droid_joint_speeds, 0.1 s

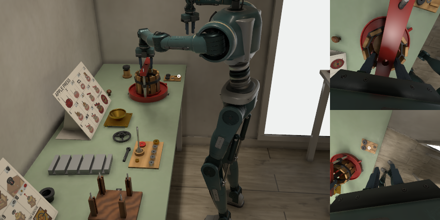R joints 106 73 -100 105 -85 93 68, 422 -378 329, 0 -1 -100, -59 -81 1, 31. L joints 80 -9 -90 37 -96 81 -24, 572 -45 192, 1 -3 -100, -94 -35 0, 53. Torso joints 497. Base. Camera -395 1560 973, 40 -76 -51, -89 -45 -4

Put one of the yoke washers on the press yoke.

[0.00, 0.00, 0.00, 0.00, 0.00, 0.00, 0.00, 0.72, 0.00, 0.00, 0.00, 0.00, 0.00, 0.00, 0.00, 0.42, 0.000, 0.000, 0.000, 0.00]
